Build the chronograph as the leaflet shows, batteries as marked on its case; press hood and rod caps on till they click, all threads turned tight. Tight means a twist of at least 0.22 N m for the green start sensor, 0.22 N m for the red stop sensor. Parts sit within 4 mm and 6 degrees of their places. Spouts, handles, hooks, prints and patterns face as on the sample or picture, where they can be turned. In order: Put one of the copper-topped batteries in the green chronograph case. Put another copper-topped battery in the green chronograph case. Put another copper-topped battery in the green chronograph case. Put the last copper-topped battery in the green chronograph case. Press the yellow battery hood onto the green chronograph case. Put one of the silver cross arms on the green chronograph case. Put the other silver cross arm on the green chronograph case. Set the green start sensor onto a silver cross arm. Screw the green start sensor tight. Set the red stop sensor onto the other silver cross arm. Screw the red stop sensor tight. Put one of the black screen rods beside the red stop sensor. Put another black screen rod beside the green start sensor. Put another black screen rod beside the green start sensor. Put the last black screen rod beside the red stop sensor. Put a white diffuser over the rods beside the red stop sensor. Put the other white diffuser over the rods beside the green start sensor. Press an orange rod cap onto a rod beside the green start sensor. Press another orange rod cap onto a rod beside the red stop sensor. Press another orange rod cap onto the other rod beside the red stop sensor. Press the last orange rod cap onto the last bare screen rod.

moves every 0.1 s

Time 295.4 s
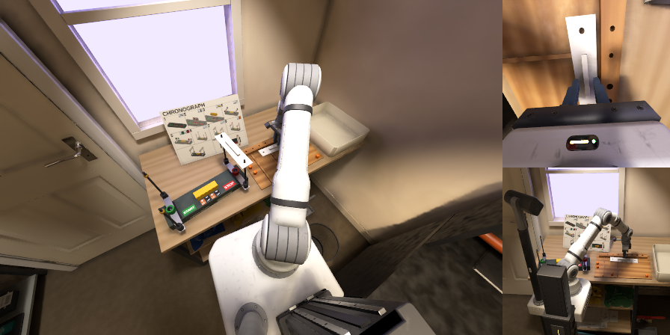C553 R539679427494600498450499587027e533557361 E477554

R499511499
R500515499
R500515500501501501500
R500513500
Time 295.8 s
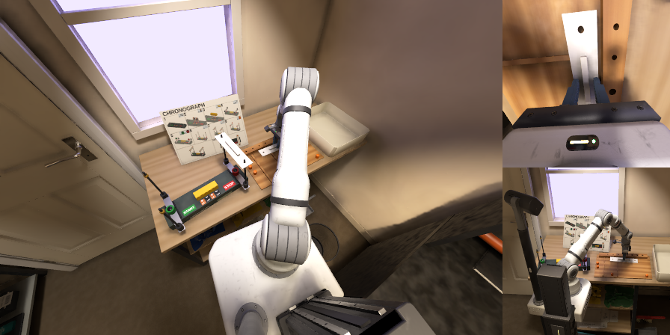C553 R539685427493600498451498587027e533560363 E477554

R500510499500500500500
R500505500
R500502500
hold
R500500499500500500473
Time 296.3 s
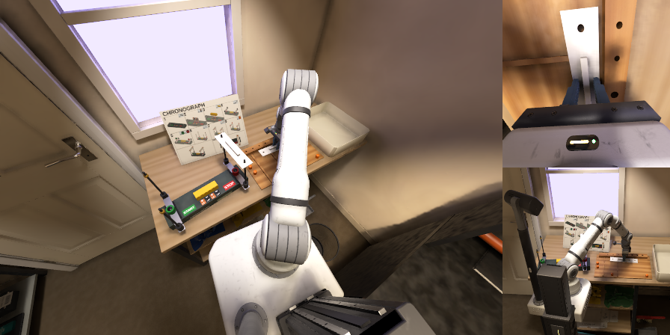C553 R539687427494600498450498587027e533562364 E477554

hold
hold
hold
hold
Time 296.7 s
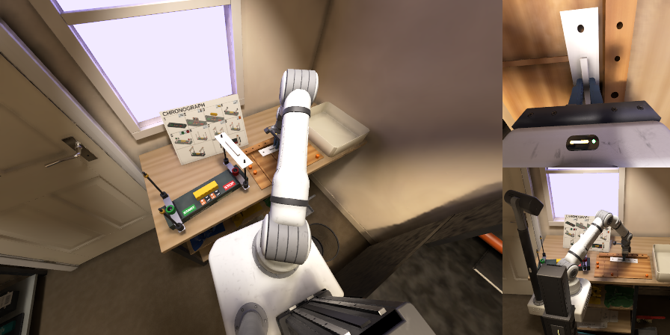C553 R539687427494600498450498587012e533562364 E477554

hold
R500498500
R500492500
R500482500
R497468497500502500500
